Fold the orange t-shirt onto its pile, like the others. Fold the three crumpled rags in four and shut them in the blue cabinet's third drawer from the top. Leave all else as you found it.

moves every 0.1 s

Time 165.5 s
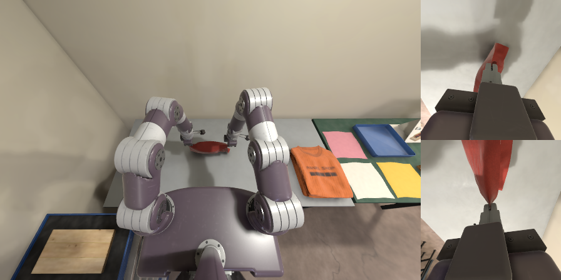C557 R533702367500599512499488599004e536579335 L468703367499599512499488599002e463583328 E500557

R500519469495500500500 L500519471495500499500
R500519469495500500500 L500519470495500499500
R500518470495500500500 L500519470495500500500
R500518470496500500500 L500518470
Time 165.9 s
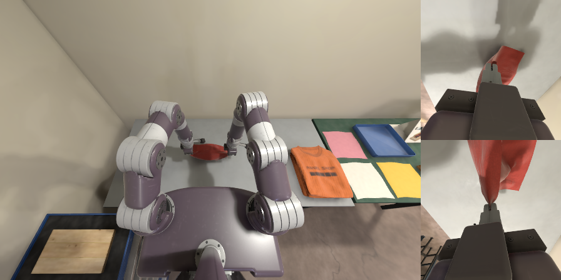C557 R533710355500600505499495600004e535584336 L468712355500600505499495600002e464587329 E500557

R500518469 L500518471498500500500
R500517468498500500500 L500518470498501500500
R500516468 L500517470498500500500
R501516469499500499500 L500516470498500500500
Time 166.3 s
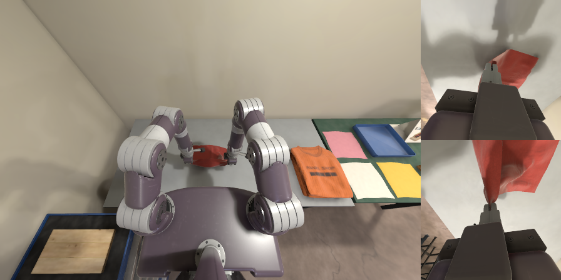C557 R532718342500600502499498600004e534590336 L468719342500600503499497600002e465592328 E500557

R501515469 L500516470498500500500
R500514472498500500500 L501514472
R500511478 L501511477499500500500
R500507484 L500508483
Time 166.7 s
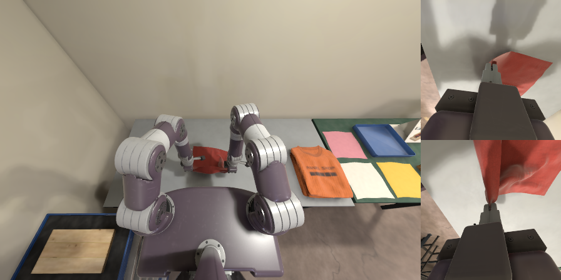C557 R533724332500600500499500600004e531597336 L468725332500600501499499600002e466597323 E500557

R500503490499500500500 L500504489
Re513503444 Le501501498
hold
hold
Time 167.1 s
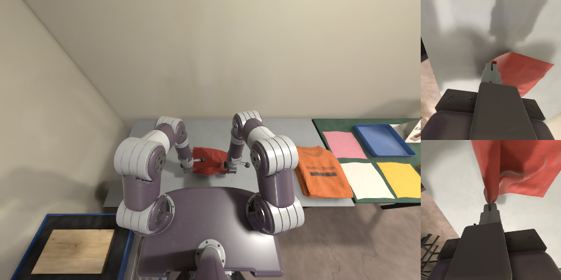C558 R532724332500600500499500600004e533598328 L468726330500600500499500600002e466599321 E500557

R502499492
hold
hold
hold
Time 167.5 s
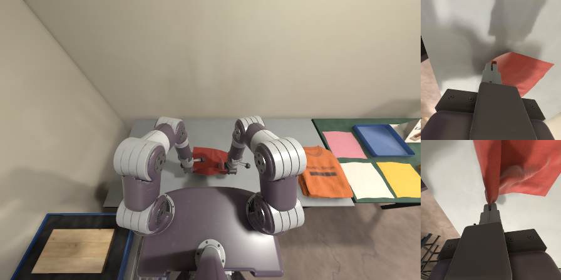C557 R533724331500600500499500600004e534598322 L468726331500600501499499600002e466599322 E500557

hold
hold
R501500498
R501500499
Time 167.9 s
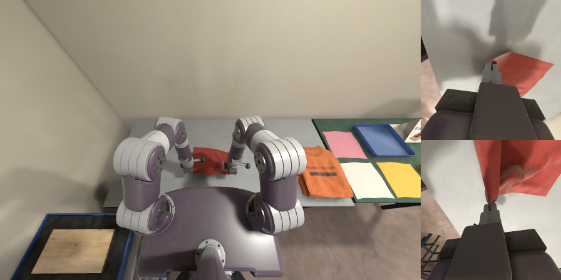C557 R533724331500600500499500600004e534598322 L468726331500600501499499600002e466599322 E500557

hold
hold
hold
R502502500e500502509 L498501497e498504493
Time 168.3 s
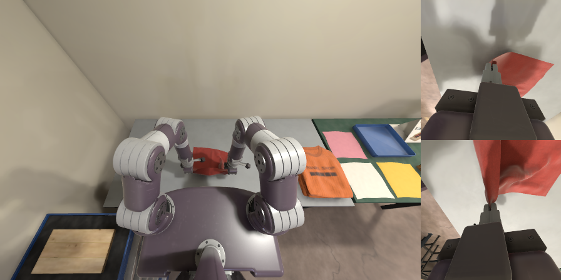C557 R533724331500600500499500600004e534598322 L468726331500600501499499600002e466599321 E500557

R503506500e502506509 L497504494
R504510500 L497506491
R504511500 L497508488
R503511497 L498509486
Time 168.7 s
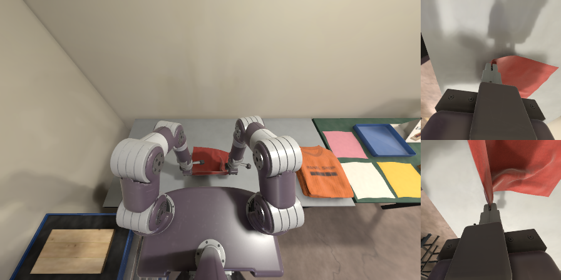C557 R534728331500600499499501600004e535601325 L467728327500600501499499600002e465600319 E500557

R501511494 L499509485
R500510491 L499509485500500501500
R500508488 L499508486
R500505488 L500506488
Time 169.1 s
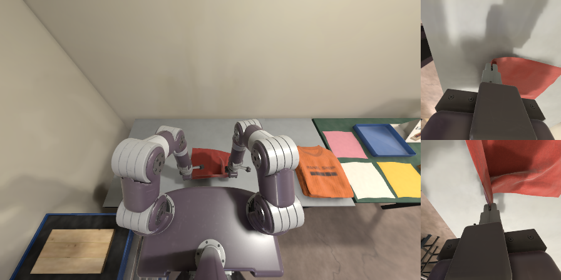C557 R534732328500600499499501600004e535605325 L466732321500600501499499600002e465604316 E500557

R500503491 L500504491
R500501495e500502494 L499502494e494506474
R500500497 Le493504474
Le493503475
